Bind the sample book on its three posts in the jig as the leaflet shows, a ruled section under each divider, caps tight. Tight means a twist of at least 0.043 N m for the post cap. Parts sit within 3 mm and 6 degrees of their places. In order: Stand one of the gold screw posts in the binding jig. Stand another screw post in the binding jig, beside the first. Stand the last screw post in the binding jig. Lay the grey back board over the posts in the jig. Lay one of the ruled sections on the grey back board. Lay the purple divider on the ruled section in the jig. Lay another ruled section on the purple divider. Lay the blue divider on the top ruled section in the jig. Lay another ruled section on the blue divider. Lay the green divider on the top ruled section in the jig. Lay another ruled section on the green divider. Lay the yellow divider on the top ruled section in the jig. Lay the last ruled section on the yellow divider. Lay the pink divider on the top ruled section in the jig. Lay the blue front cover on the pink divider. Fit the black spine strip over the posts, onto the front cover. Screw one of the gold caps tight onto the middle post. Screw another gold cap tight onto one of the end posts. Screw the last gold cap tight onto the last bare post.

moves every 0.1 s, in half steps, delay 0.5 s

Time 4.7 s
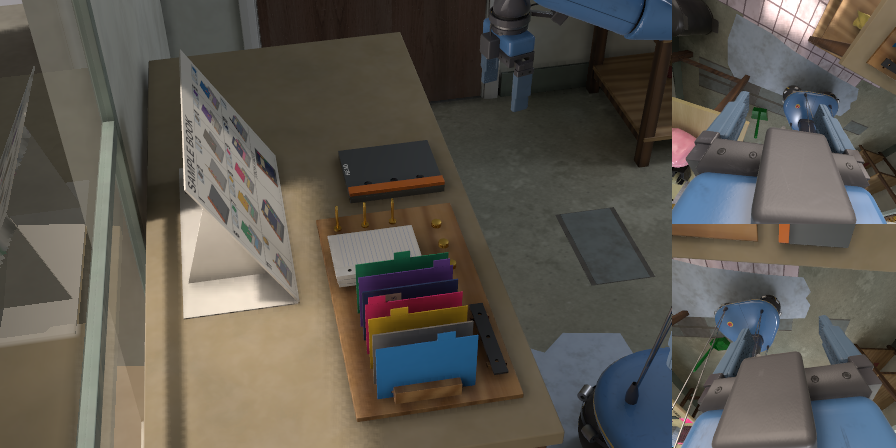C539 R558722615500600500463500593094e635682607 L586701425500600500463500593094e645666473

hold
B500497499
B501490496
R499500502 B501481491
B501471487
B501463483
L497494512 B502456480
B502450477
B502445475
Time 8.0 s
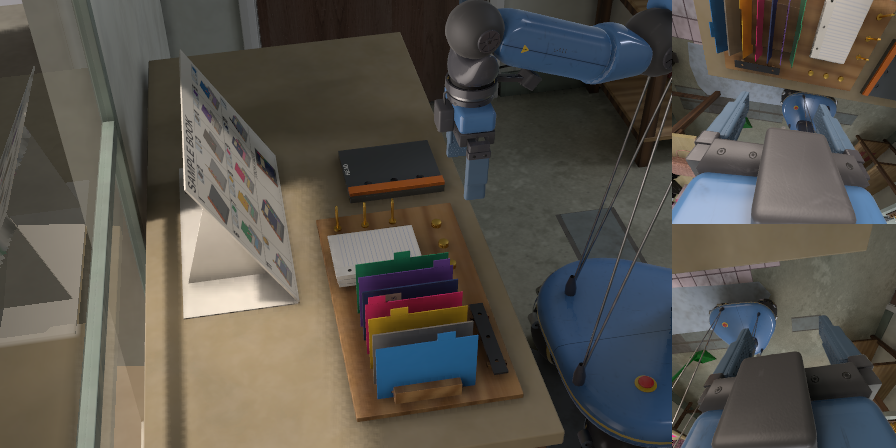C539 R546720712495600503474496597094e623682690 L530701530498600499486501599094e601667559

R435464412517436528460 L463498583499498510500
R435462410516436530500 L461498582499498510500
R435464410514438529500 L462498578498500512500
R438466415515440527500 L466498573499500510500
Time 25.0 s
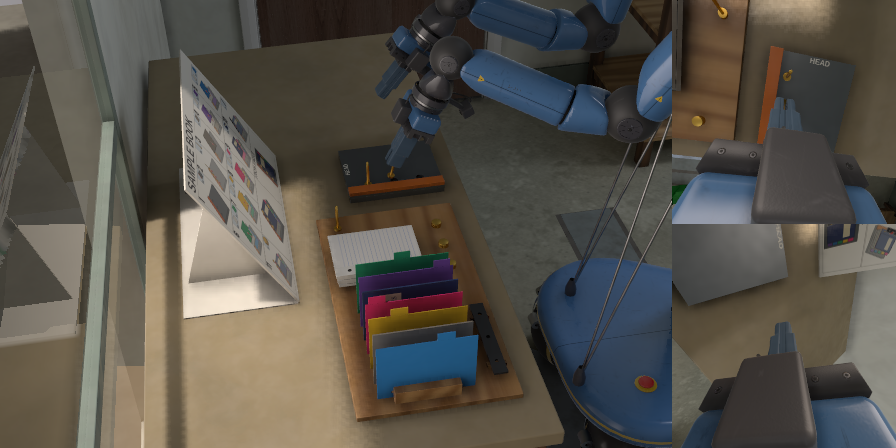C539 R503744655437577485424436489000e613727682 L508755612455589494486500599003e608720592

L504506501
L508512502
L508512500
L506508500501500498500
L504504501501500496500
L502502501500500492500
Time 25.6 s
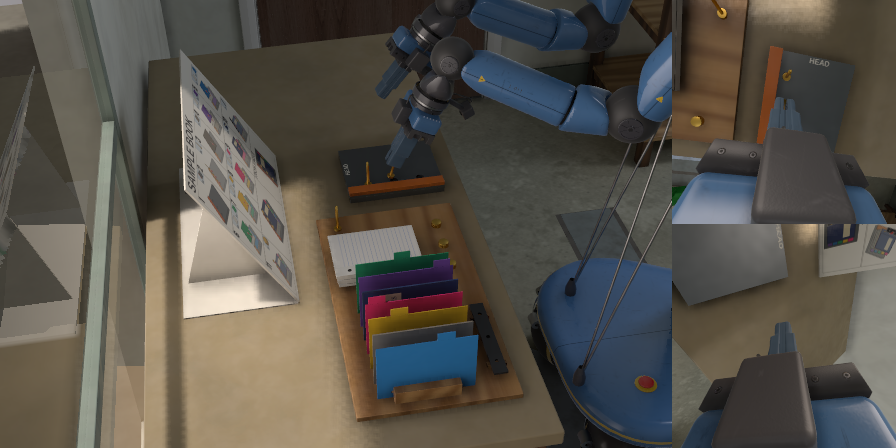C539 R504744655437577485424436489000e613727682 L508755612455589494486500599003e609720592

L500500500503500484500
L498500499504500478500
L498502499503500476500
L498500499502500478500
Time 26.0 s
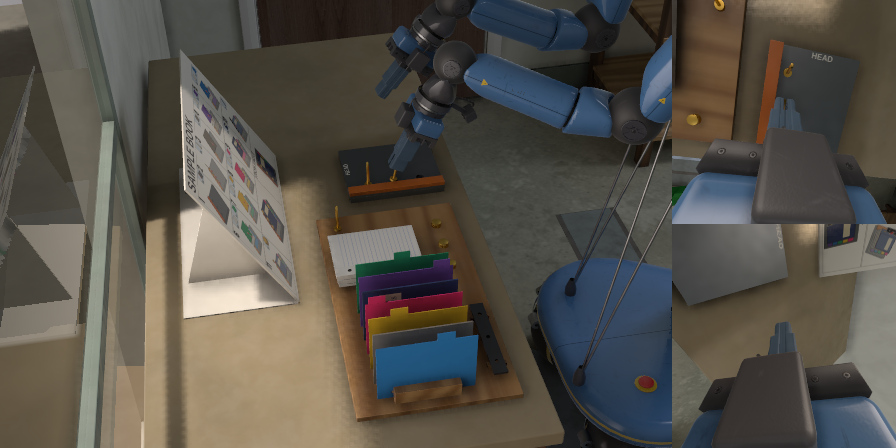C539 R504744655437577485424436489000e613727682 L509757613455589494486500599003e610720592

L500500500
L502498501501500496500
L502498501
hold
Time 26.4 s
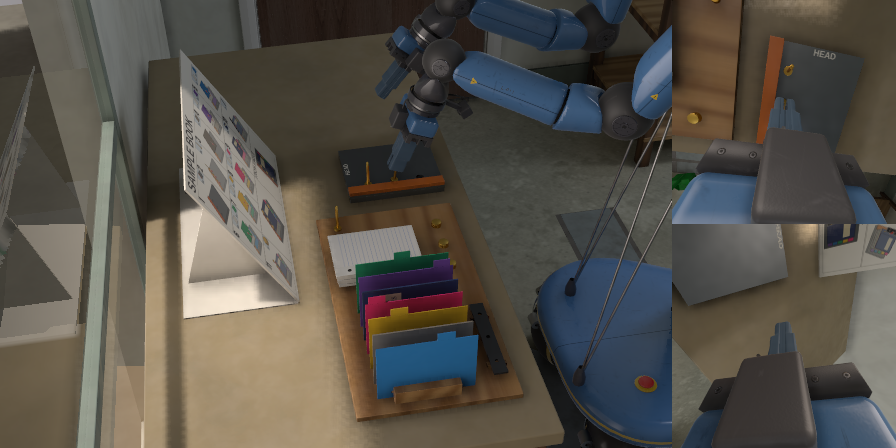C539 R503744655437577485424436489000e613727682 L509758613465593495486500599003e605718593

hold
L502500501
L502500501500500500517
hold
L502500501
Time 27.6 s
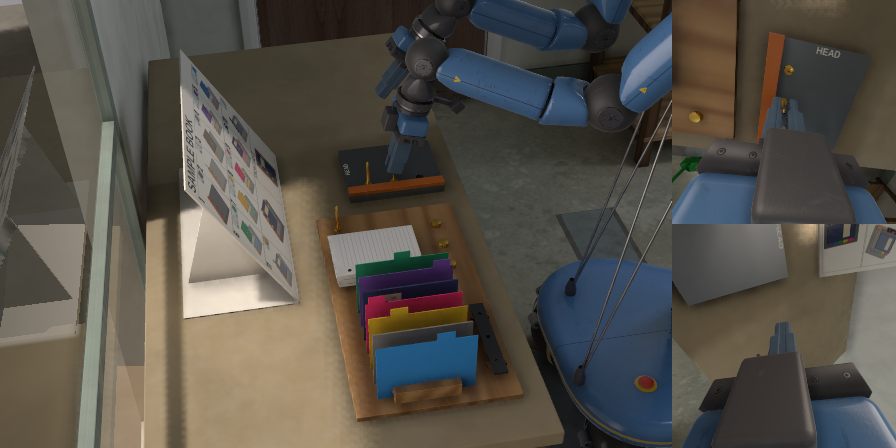C539 R503744655437577485424436489000e613727682 L508758613474597496486500599017e599714593

L499456498
L494462492
L481476480
L467490465
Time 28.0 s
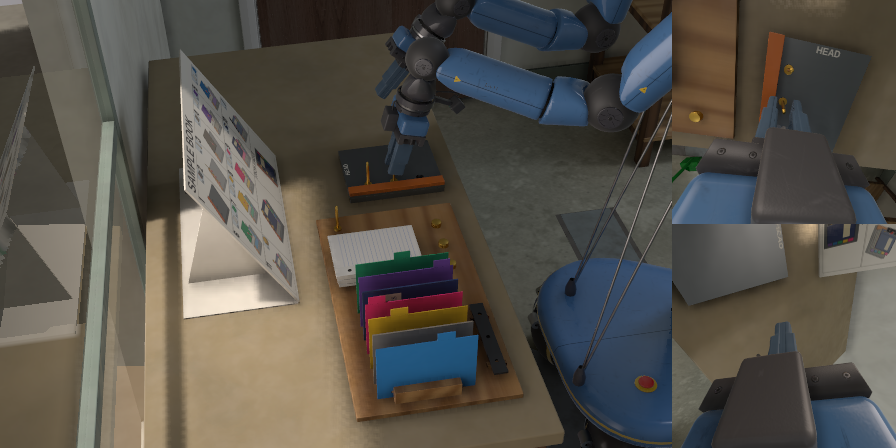C539 R504744655437577485424436489000e613727682 L508758613474597496486500599020e599714594

L449496447
L438498434
L430496427
L430496427500500500500
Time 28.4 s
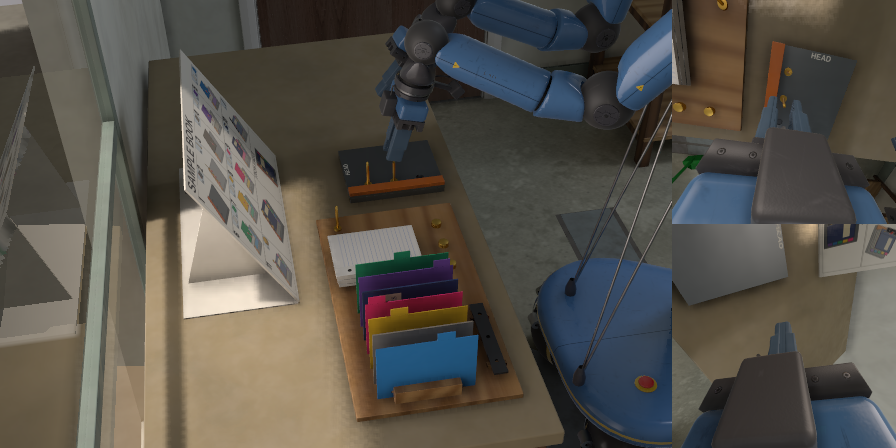C539 R504744655437577485424436489000e613727682 L507749611474596496486500599020e598713594

L440498434
L453500442
L470504454
L486508464
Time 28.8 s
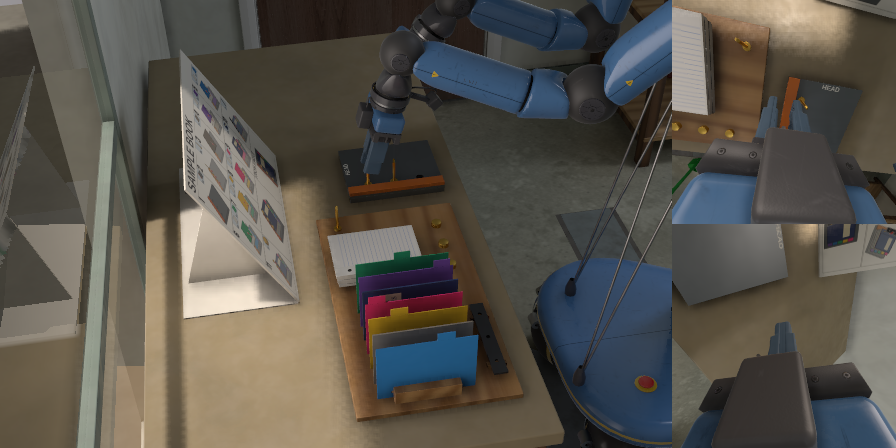C539 R503744655437577485424436489000e613727682 L495749599474597496486500599020e589707590

L495508475
L497506482
hold
hold
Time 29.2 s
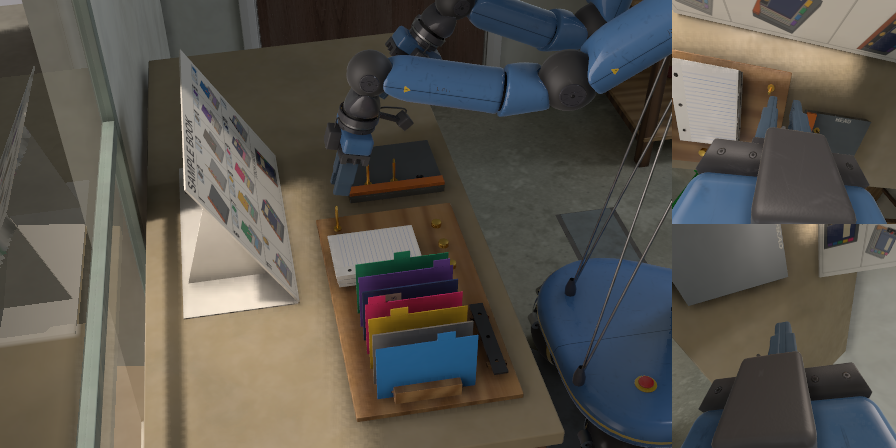C539 R503744655437577485424436489000e613727682 L482748585475597497486500599020e578696584

hold
L502500501
hold
hold
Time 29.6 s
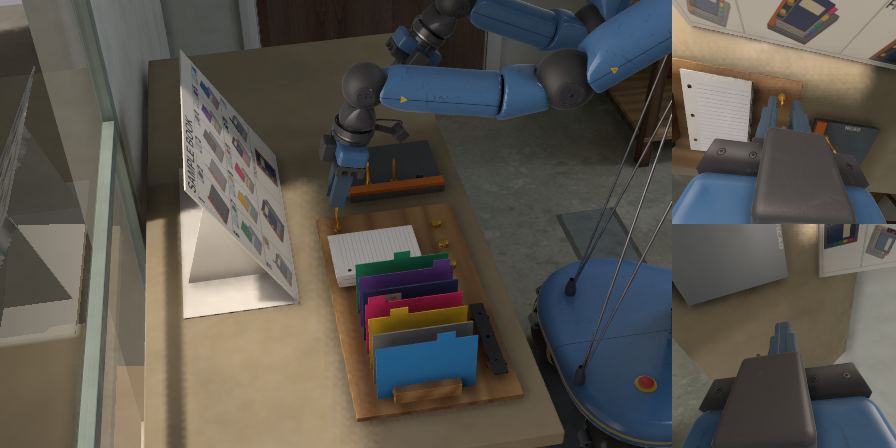C539 R504744655437577485424436489000e613727682 L481750580474597496486500599020e576694581

hold
L500512500
L500524500
L500526500
L500524500
L500524500
L502520501
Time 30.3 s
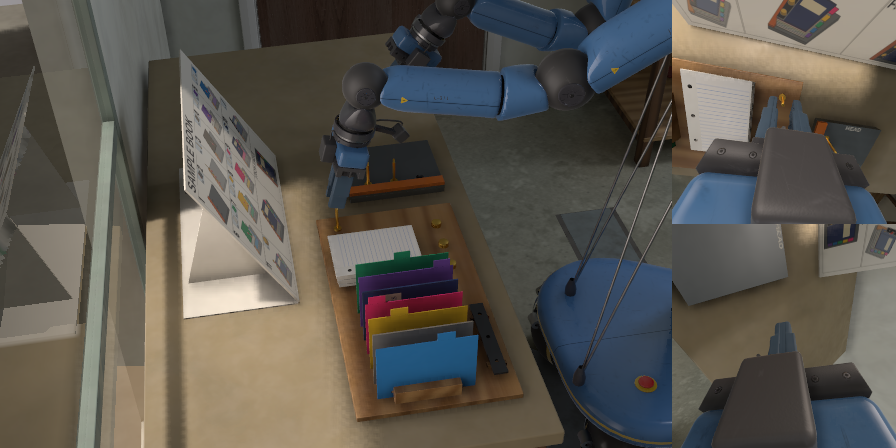C539 R504744655437577485424436489000e613727682 L481750580474597496486500599020e576694581

L502510501
L500502500
L500500500
L500500500500500500480
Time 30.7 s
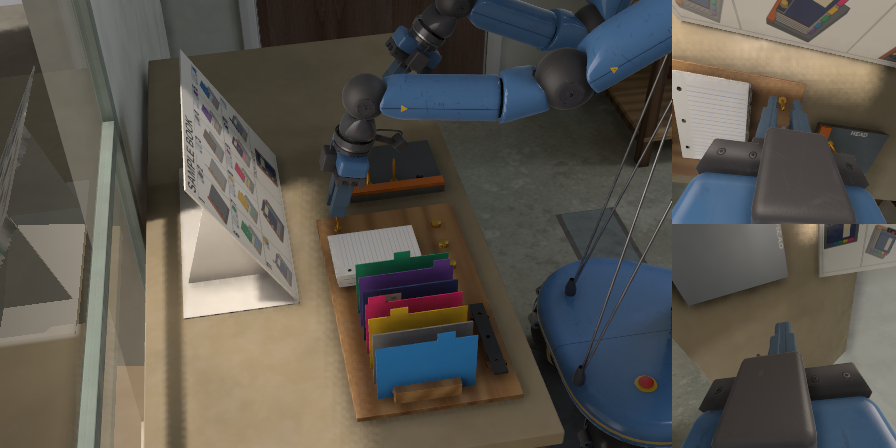C539 R503744655437577485424436489000e613727682 L481756580474597496486500599020e575694581

hold
hold
hold
hold
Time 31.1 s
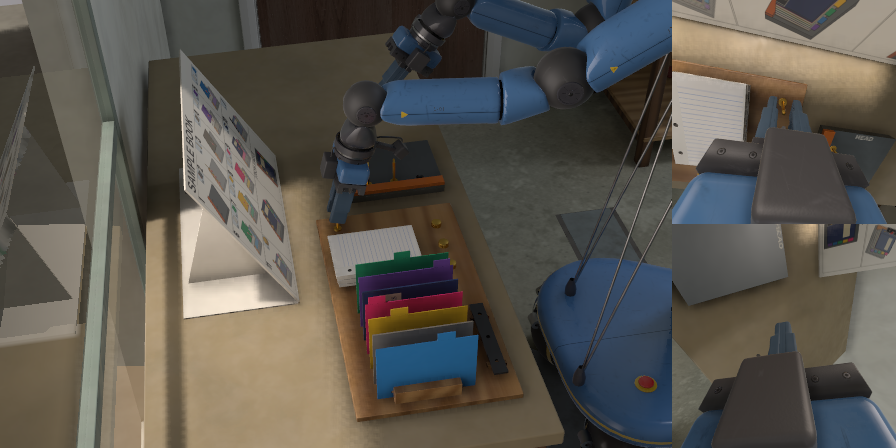C539 R504744655437577485424436489000e613727682 L481759580474597496486500599020e575693581

hold
hold
hold
L503482503
L508468509
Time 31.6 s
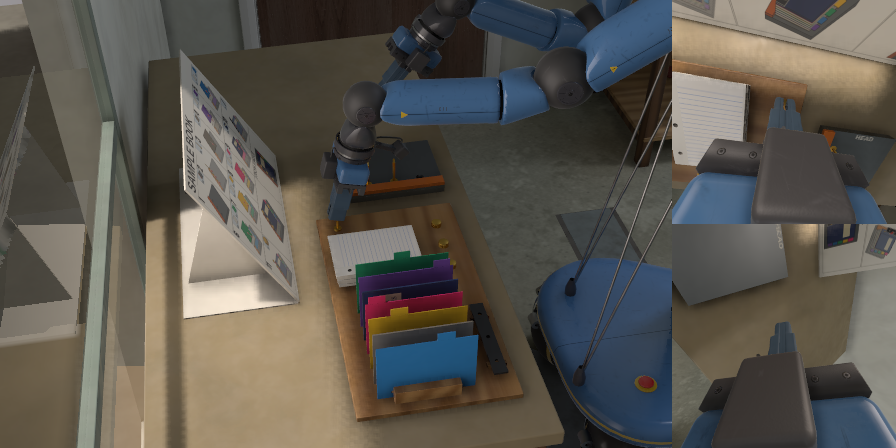C539 R503744655437577485424436489000e613727682 L481759580474597496486500599003e575693581

L520468516499500502500
L535476523499500504500
L555486533498500506500
L569494541498500506500
L579498549500500508500
L583498552500500508500
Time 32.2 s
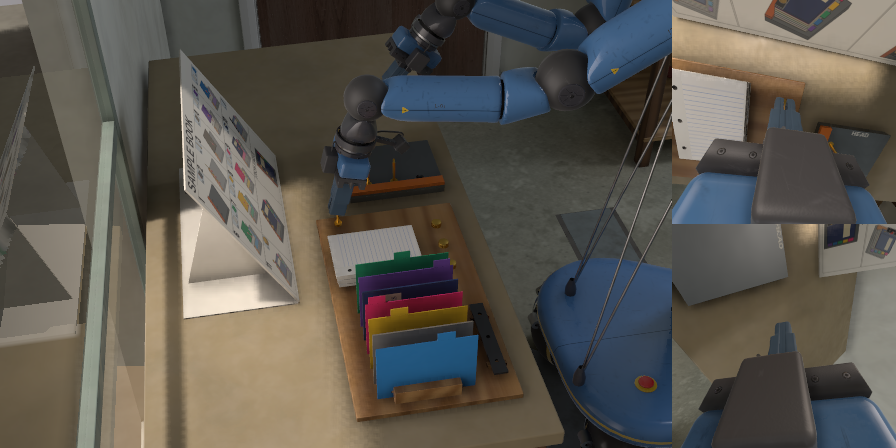C539 R503744655437577485424436489000e613727682 L481756581474597496486500599003e577695581

L585498550498500508500
L583498552498500508500
L573500549500500508500
L559502547500500508500
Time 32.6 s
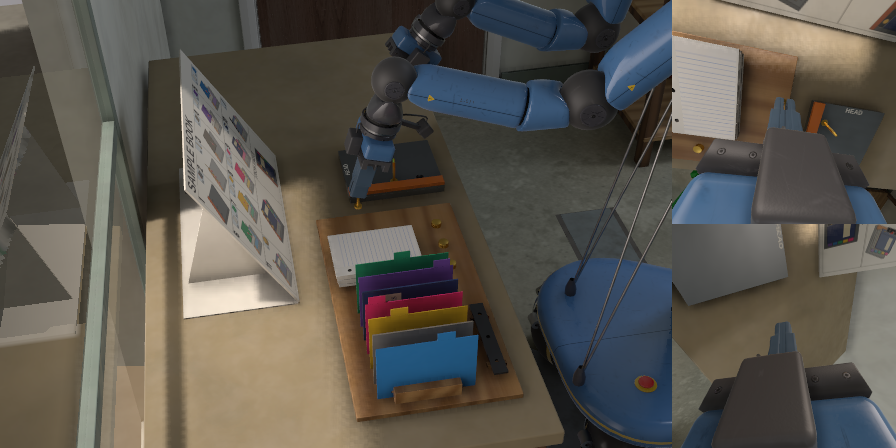C539 R503744655437577485424436489000e613727682 L493752588470595495486500599003e589708584

L538502549499500510500
L516504551499500510500
L504510541498500506500
L500518529499500504500
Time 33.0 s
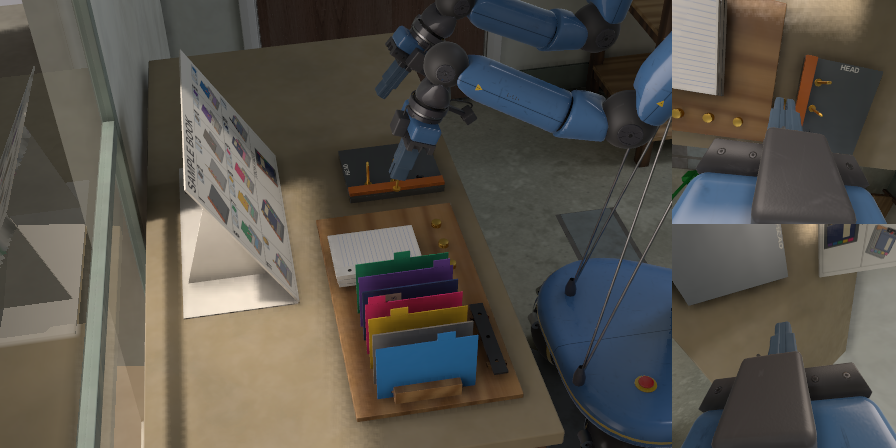C539 R504744655437577485424436489000e613727682 L511751599463593494486500599003e608720588

L499516518
L499512510
hold
L499502502
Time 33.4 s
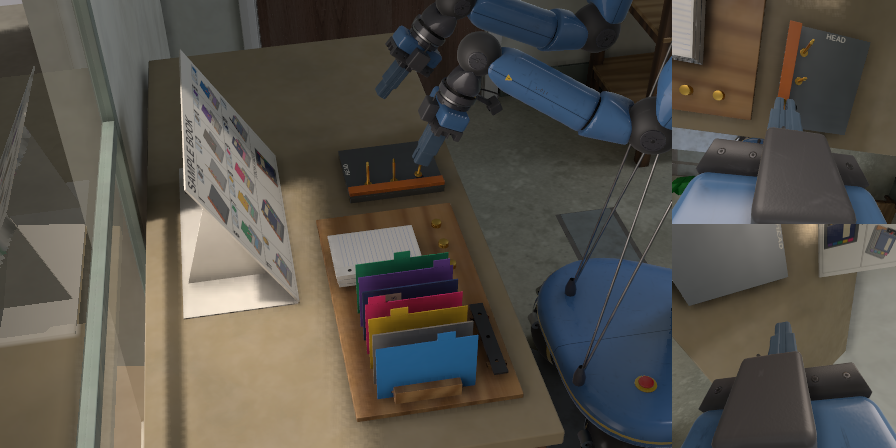C539 R504744655437577485424436489000e613727682 L520751609456590494486500599003e618724590

L500500500
hold
hold
L504506501
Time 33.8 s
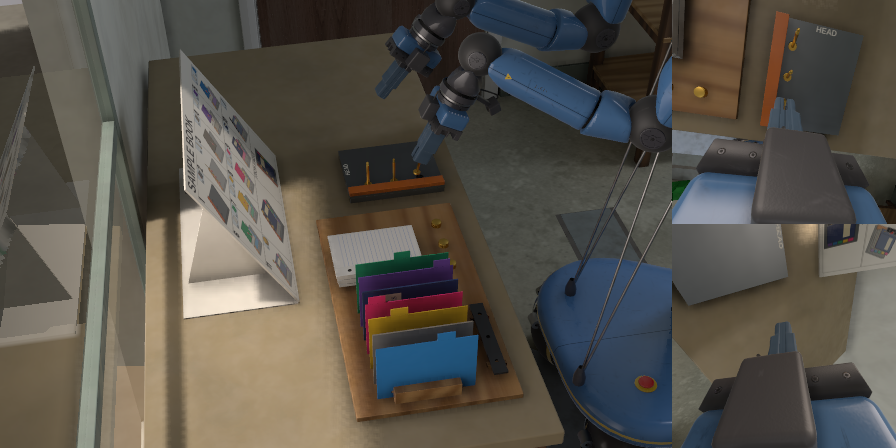C539 R503744655437577485424436489000e613727682 L520755614455589493486500599003e619724591

L508514502
L506512500
L504508499
L502504501501500496500
L502502501502500492500
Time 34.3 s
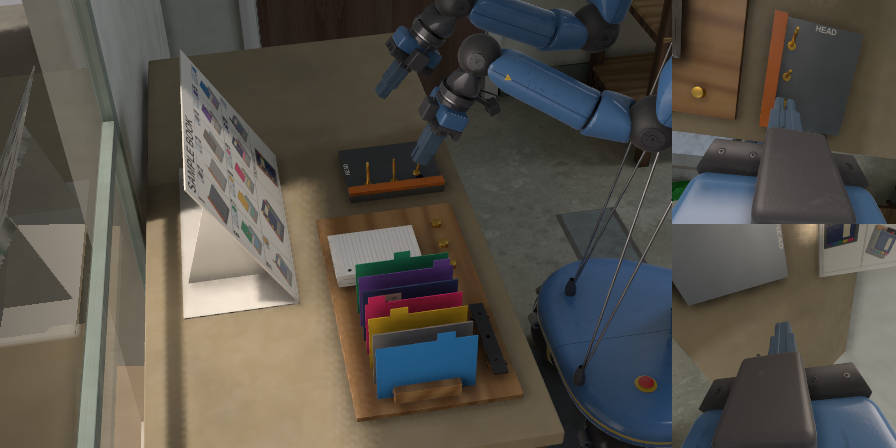C539 R503744655437577485424436489000e613727682 L520755614455589493486500599003e619724591

L500500500503500484500
L498502499502500478500
L494502498503500476500
L494500498504500480500
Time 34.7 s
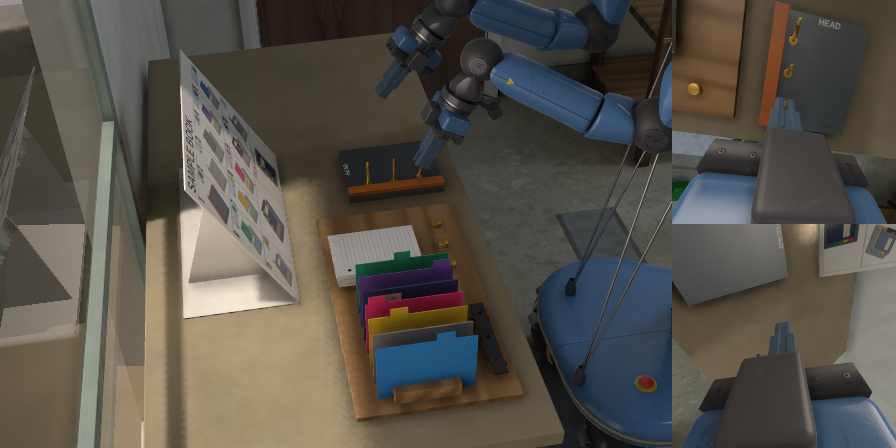C539 R504744655437577485424436489000e613727682 L521758614455589493486500599003e620725591

L496498499503500488500
L500498500
hold
hold
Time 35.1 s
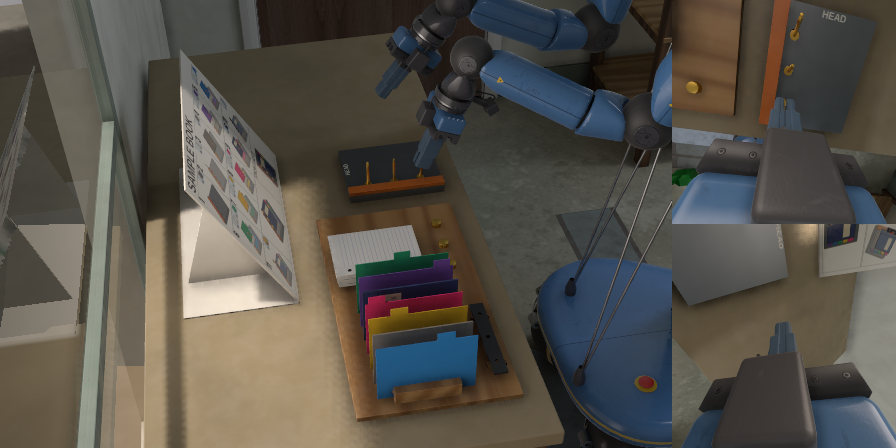C539 R503744655437577485424436489000e613727682 L521758614465594495486500599003e615722592

L500500500
L500502500500500500517
hold
hold
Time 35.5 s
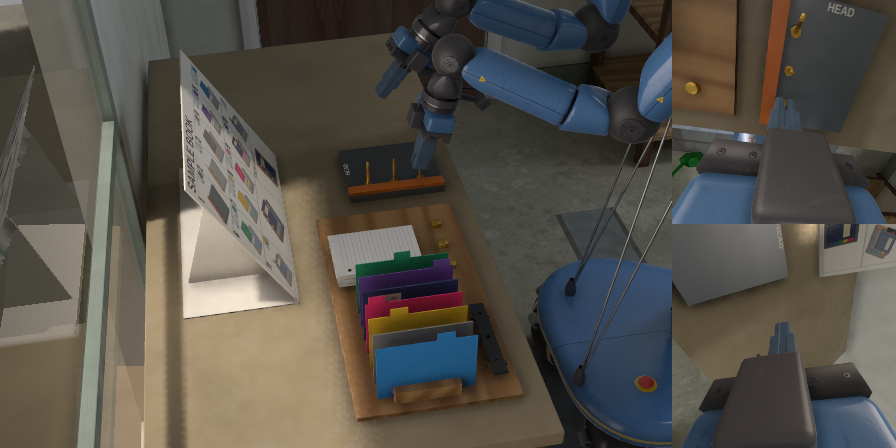C539 R503744655437577485424436489000e613727682 L520758614475597497486500599003e609720592

hold
hold
hold
hold
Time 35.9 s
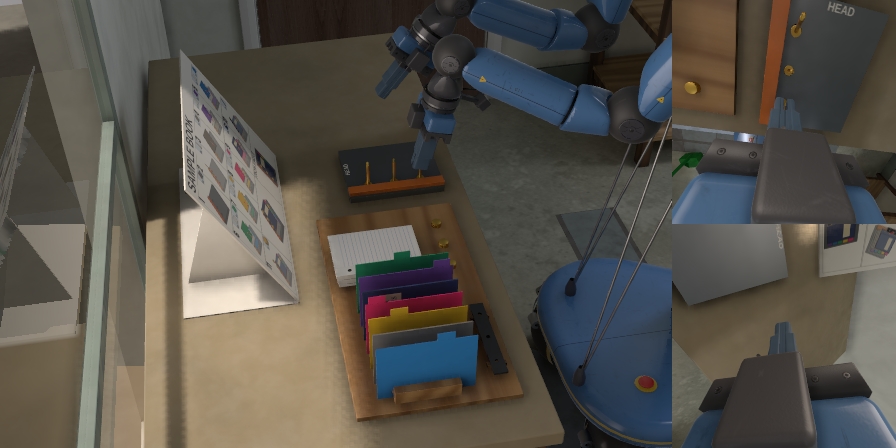C539 R504744655437577485424436489000e613727682 L520759614475597497486500599003e609720592

hold
L500480500
L500460500499500502494
L501456496
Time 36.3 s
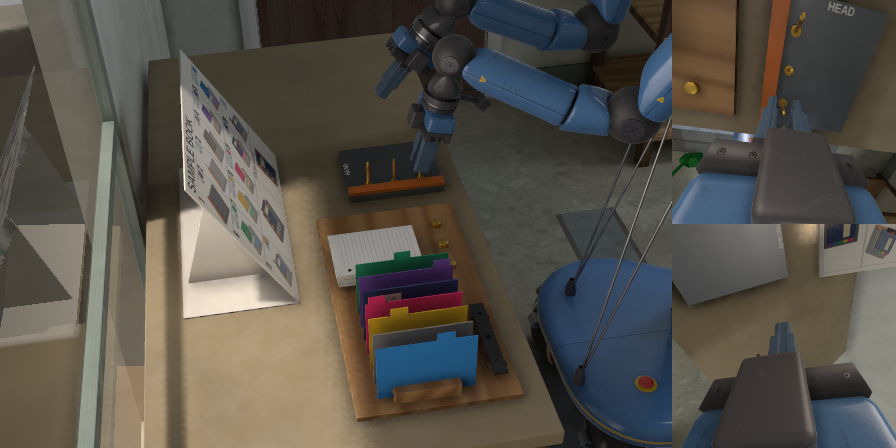C539 R503744655437577485424436489000e613727682 L520759614475597497486500599020e609720592

L503460488499500504500
L509470469497500510500
L516482446497500518500
L521486423496500528500
L526482406494500534500
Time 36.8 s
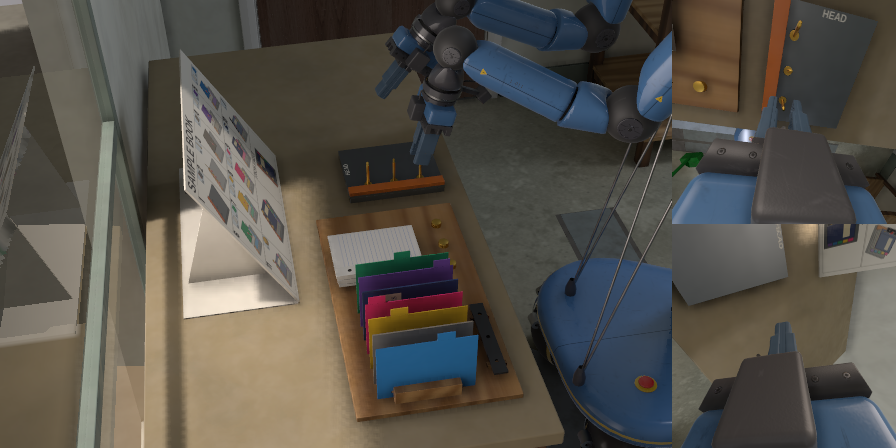C539 R503744655437577485424436489000e613727682 L520753614474596497486500599020e609720593

L530480398494500536500
L529480396494498536500
L528482393493498538500
L524484392493500538500
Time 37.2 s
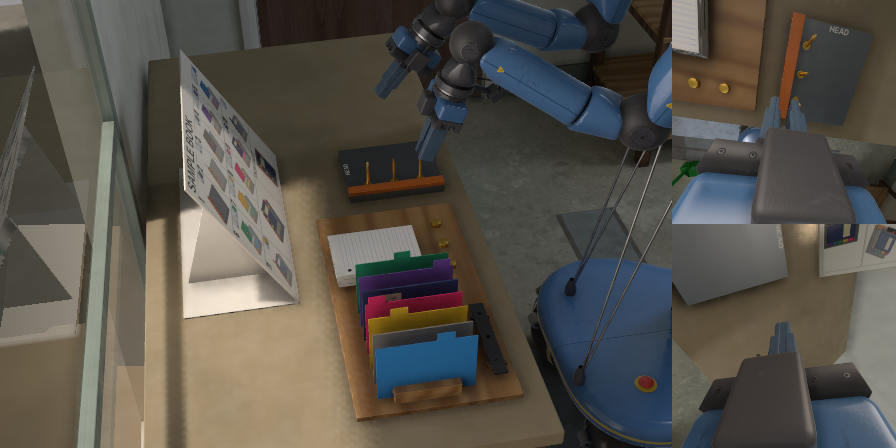C539 R503744655437577485424436489000e613727682 L522747605464593495486500599014e613722590

L522488392494500536500
L520492391494500534500
L516496392495500532500
L514498391495500532500
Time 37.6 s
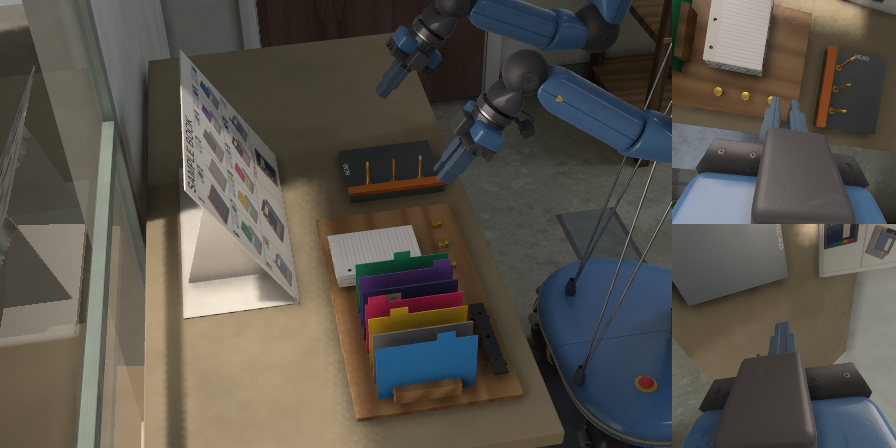C539 R504744655437577485424436489000e613727682 L528743582440580492486500599014e633728582

L512502391495498532500
L508506388495498530500
L506508389496500528500
L504508389496498526500
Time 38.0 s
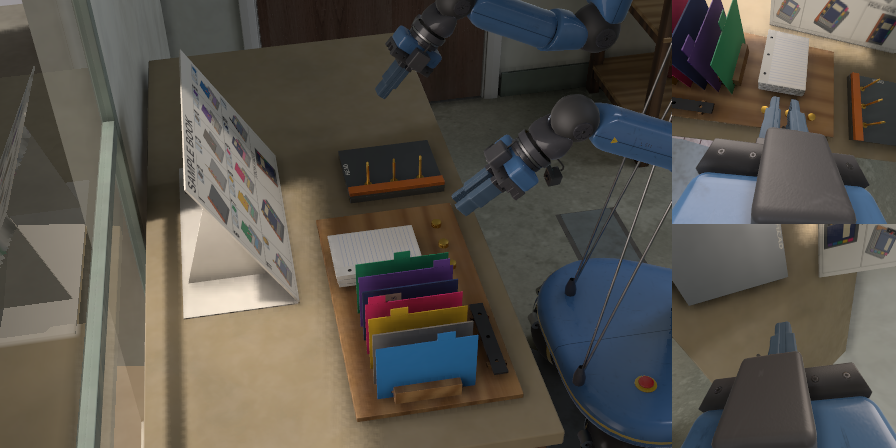C539 R504744655437577485424436489000e613727682 L533740558421561489487500599014e652730581

L504512389496498526500
L503514392494500525500
L502512402496500522500
L501508419497498518500
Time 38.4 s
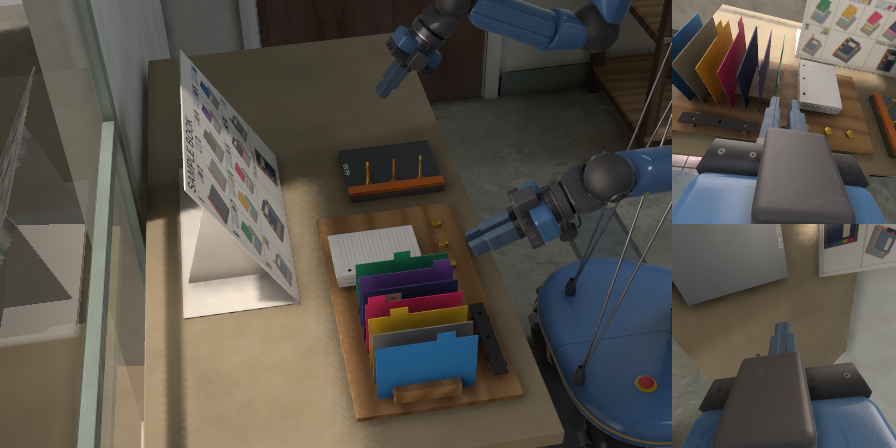C539 R504744655437577485424436489000e613727682 L535741534409541488487500599014e655729584

L501504440498498514500
L500504456497498510500
L500502471498500506500
L501502482499500504500
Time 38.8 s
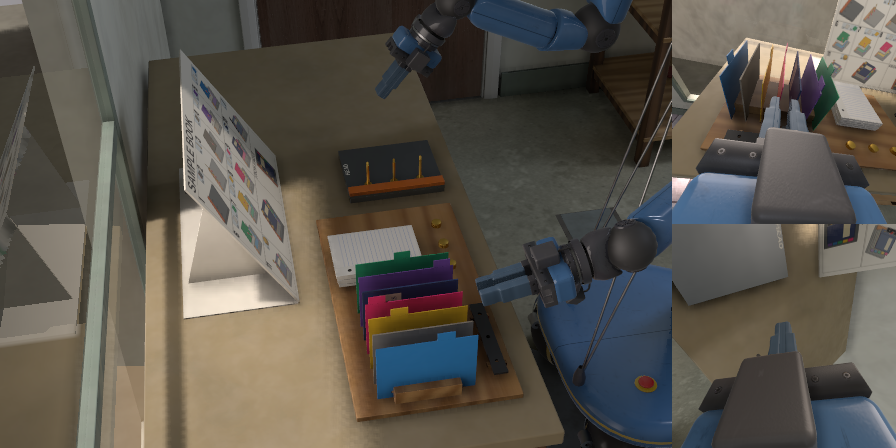C539 R504744655437577485424436489000e613727682 L535744510403522487487500599014e647730578

L501500490
hold
hold
L499500502
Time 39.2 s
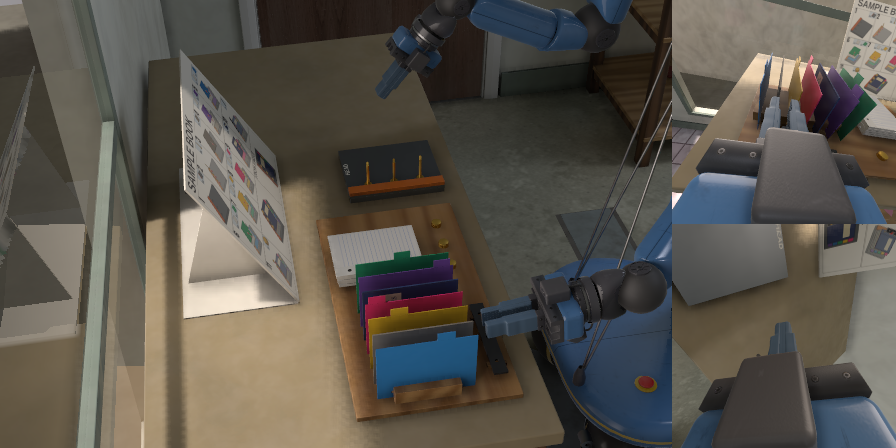C539 R504744655437577485424436489000e613727682 L535745497402512486486500599014e641729570

hold
hold
L484502499
L466504496
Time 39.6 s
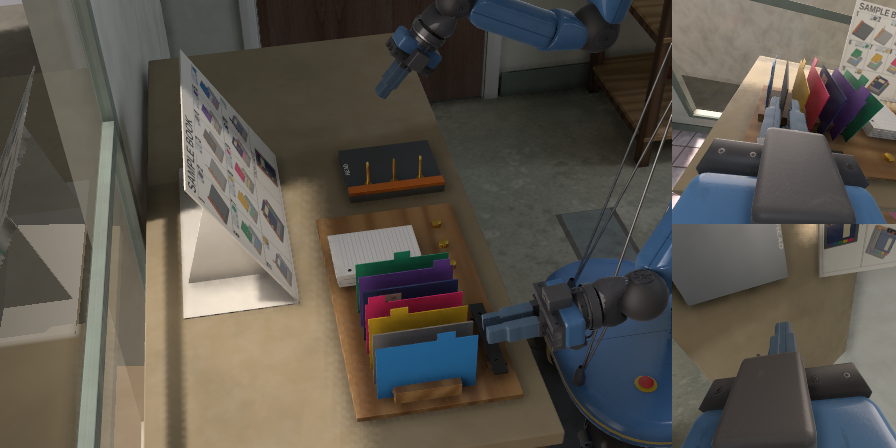C539 R504744655437577485424436489000e613727682 L535745495402511486486500599014e639728568

L462504495
L466504496
L480502498
hold
